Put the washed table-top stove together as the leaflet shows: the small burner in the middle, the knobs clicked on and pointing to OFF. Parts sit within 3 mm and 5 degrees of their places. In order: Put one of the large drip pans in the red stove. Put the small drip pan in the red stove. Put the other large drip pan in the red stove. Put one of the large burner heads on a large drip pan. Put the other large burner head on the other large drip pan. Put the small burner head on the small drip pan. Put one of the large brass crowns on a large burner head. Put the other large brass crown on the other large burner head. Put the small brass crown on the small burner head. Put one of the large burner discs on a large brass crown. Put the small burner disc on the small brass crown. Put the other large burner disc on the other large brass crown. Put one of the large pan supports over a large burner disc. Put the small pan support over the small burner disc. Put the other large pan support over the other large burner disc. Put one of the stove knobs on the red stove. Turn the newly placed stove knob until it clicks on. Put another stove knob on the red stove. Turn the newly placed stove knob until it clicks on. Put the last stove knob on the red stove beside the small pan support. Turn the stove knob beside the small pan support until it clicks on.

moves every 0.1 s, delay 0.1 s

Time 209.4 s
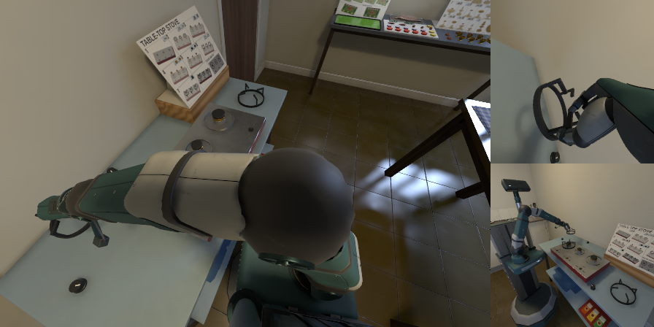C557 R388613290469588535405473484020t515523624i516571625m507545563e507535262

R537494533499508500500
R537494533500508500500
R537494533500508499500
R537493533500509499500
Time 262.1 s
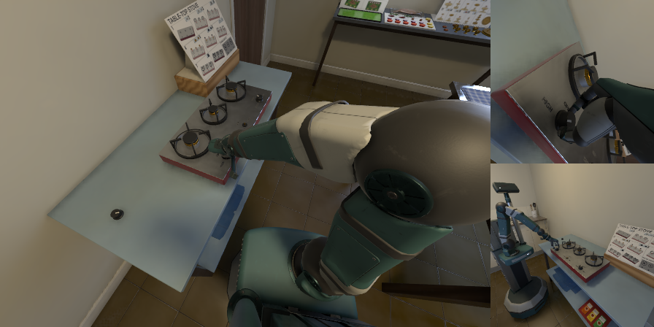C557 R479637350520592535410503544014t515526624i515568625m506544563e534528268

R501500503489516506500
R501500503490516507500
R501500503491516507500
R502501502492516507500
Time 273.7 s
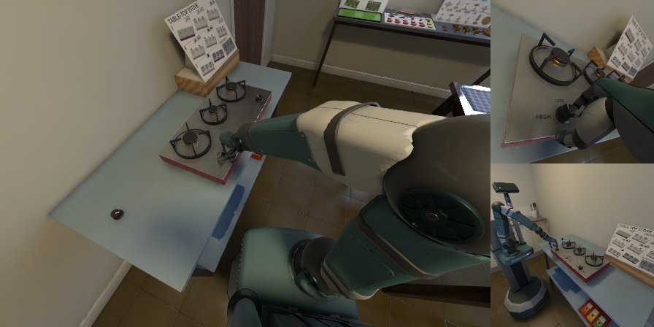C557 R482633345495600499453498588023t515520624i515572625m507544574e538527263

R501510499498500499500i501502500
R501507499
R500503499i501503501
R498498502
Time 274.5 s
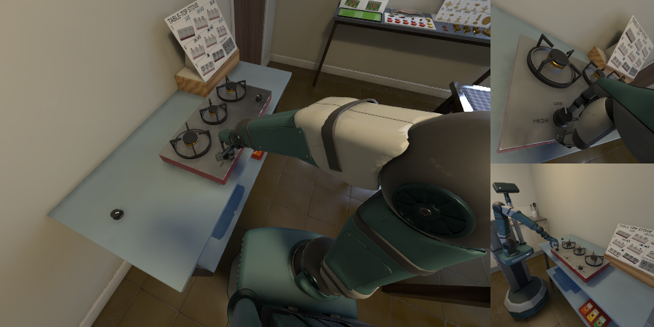C557 R481632347495600498453500588024t515520624i516574626m507544574e538527264

R498515505500500500500
R501511500
hold
hold
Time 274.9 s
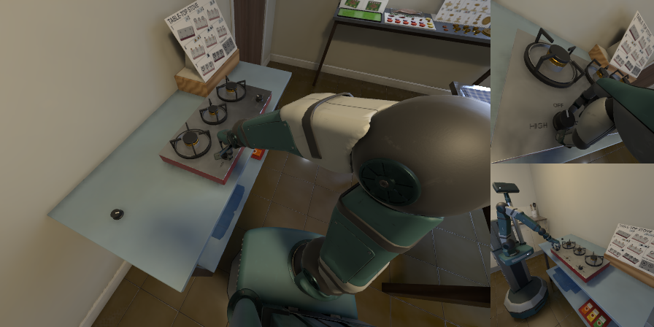C557 R479636350496600498453500588024t515520624i515574626m507544574e534529270

Rt500506500i500493500
Rt500510500
Rt500506500i500493499
R500500500t500504500i500499499
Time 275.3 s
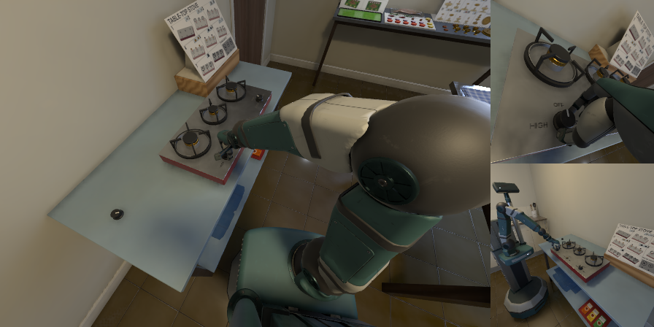C557 R479636350496600498453500588017t515525624i515570626m507544574e535529270

Rt500501500i501494499
Rt500505498i501490498m500500498
Rt501509497i502486497m500500497
Rm500500497
Rt501509498m500500497
R500498499m500500497
R500497499m500500497
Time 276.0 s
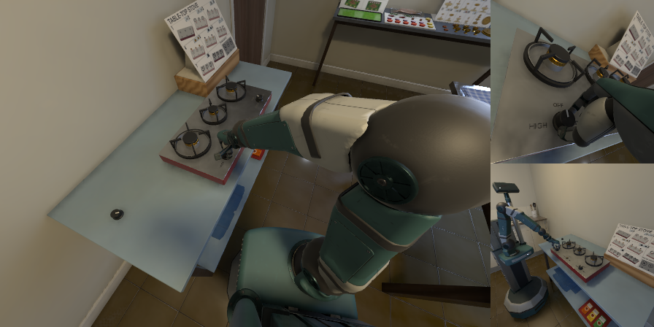C557 R479636351496600498453500588014t515527624i515568626m507544570e534529270

Rm500500497
hold
Rm500500497
hold
R500500500m500500497
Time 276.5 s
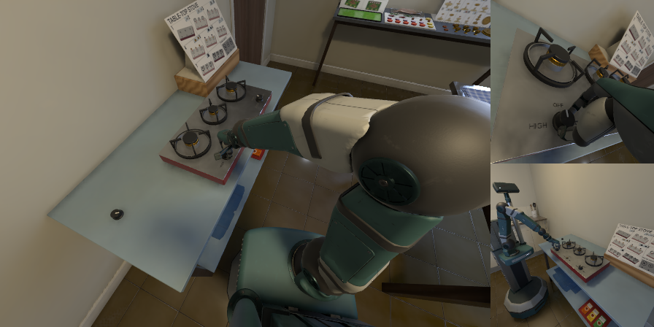C557 R479636350496600498453500588014t515527624i515568626m507544567e535529269

hold
R500499499
Rm500501499
R500500500
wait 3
Ri501489498
Rt500504499i501495499
Rt500499500i500501500
Rt500498500i500502500
Rt500496500i500504500
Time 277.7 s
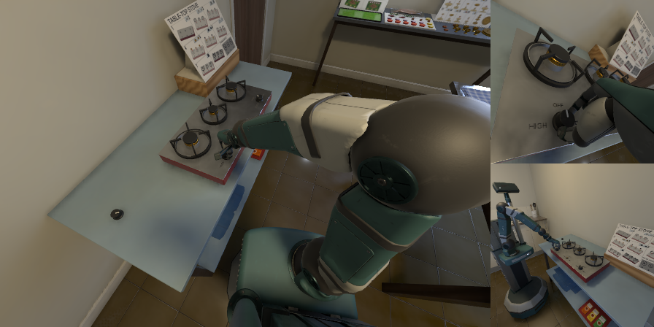C557 R479636351496600498453500588017t515525624i515569626m507545563e534529270

Rt500492500i500507500m500499503
Rt500494500m500500506
Rm500500506
Ri500500499m499500506
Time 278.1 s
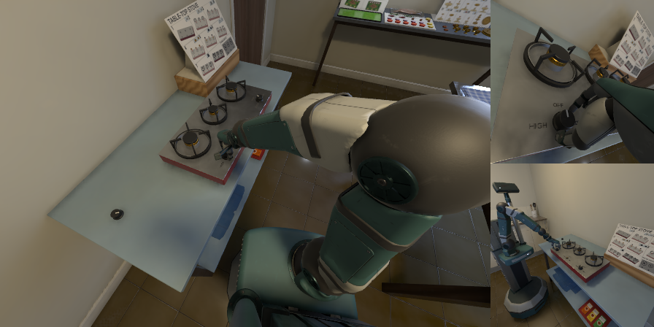C557 R479636351496600498453500588026t515519624i515576626m507545567e534529270

R500491499m499499505
R498477497500499500500m500499504
R492473489502494499500m500500502
R484482477504488498500m500500501
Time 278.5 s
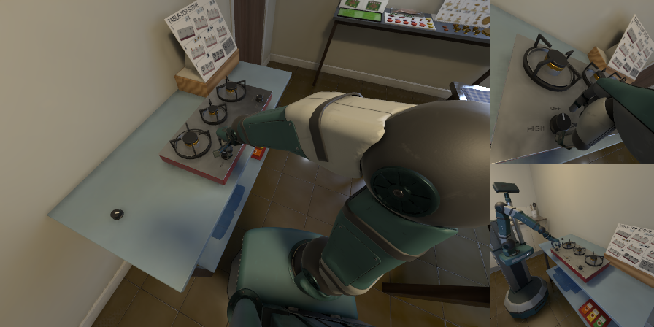C557 R479631350496600498452500588026t515518624i515575625m506544573e536528267

R477495469505483497500m500500501
R475504465505482496500
R474510464505481496500
R473511464506481497500
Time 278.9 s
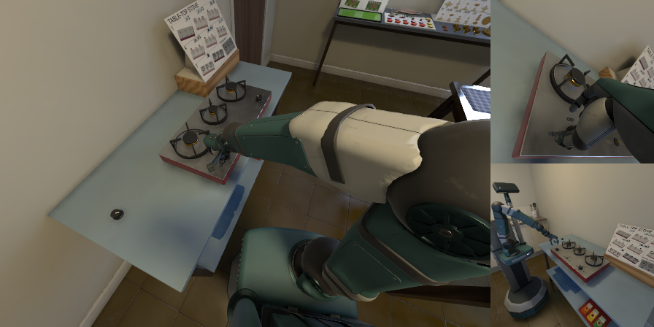C557 R471629338500600505433497574026t515518624i515576625m506544574e538527261

R471511465506481498500
R470510467506481498500
R468511469506481498500
R466510470507481498500
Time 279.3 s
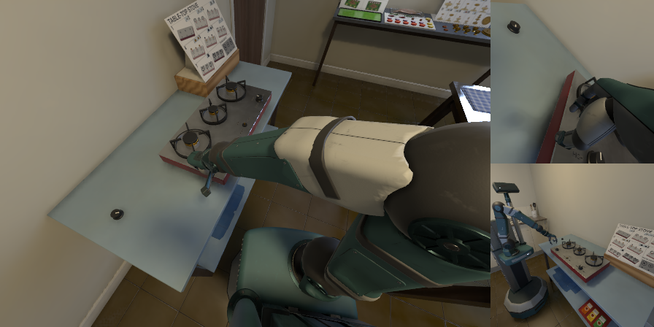C557 R460633326502599514416494553026t515518624i515576625m506544574e537527261

R464510472507481498500
R462510474507481498500
R459510475508481499500
R457510476508481499500
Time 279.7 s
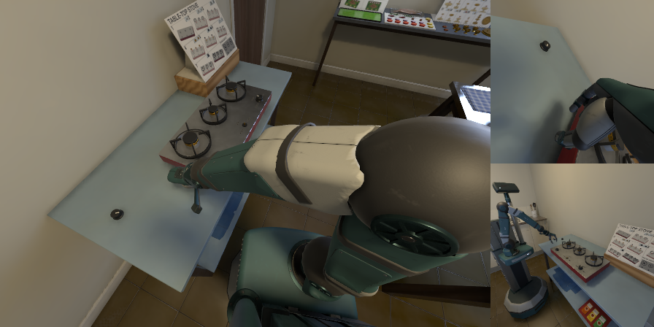C557 R445637316500597525404493528026t515518624i515576625m506544574e530528263

R455510478509482499500
R452510479509482500500
R450510480509482500500
R447510481510482500500
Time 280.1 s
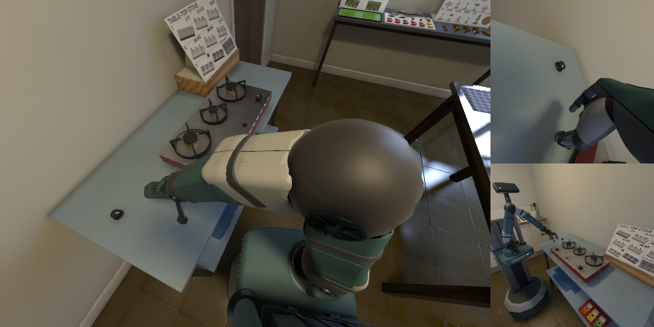C557 R427641309494593536400493502026t515518624i515576625m506544574e519531266

R446511482511483500500
R445511483511483501500
R444510483511484501500
R444510483511484501500
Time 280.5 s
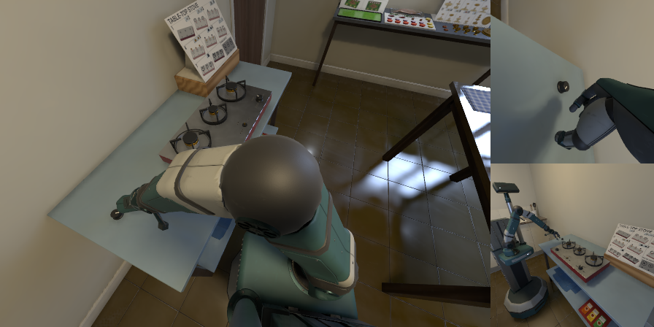C557 R405645303484587547403495477026t515518624i515576625m506544574e504538268

R448510484510486501500
R454509486510488502500
R465510489507491502500
R477513493505494501500
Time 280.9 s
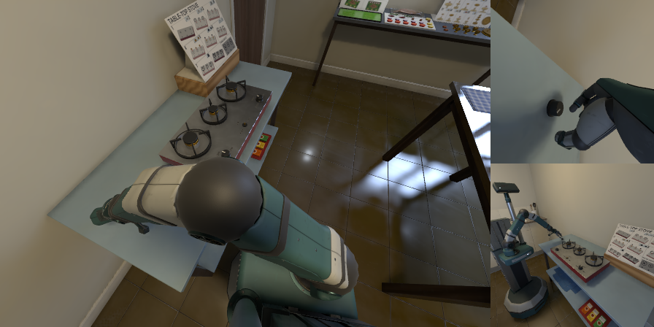C557 R384648299474579555409499459026t515518624i515576625m506544574e490547268

R489512496
R496506498501499501500
hold
hold
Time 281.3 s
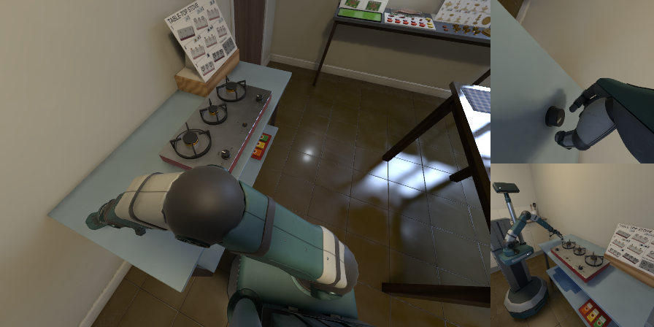C557 R380652297472578556411500455026t515518624i515576625m506544574e485552268

R500501499
R499506499
R498511499
R498513499
R500511499
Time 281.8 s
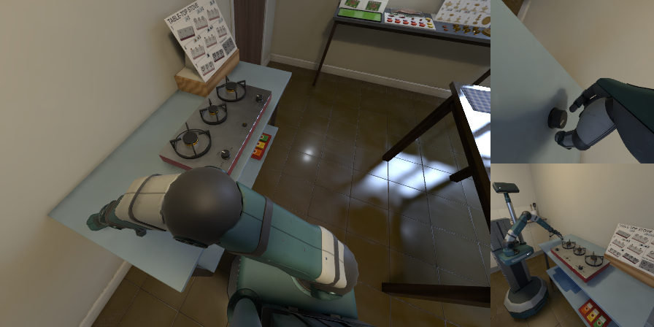C557 R379654297471578556411500455026t515518624i515576625m506544574e484553268

R501506500
R500502500
hold
Rt500505500i500495500
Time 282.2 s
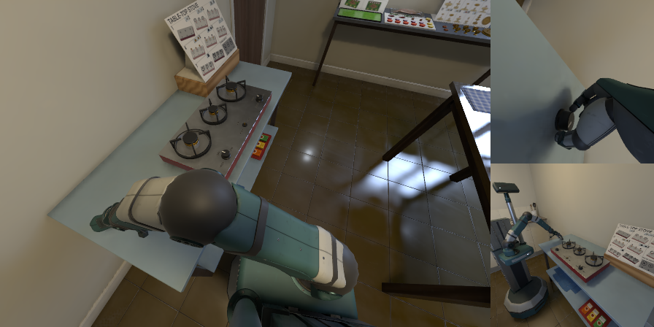C557 R379657297471578556411500455026t515518624i515576625m506544574e482555268

Rt500511500i500489500
Rt499511500
Rt500501500i501499500
Rt500503499i501497499m500500498
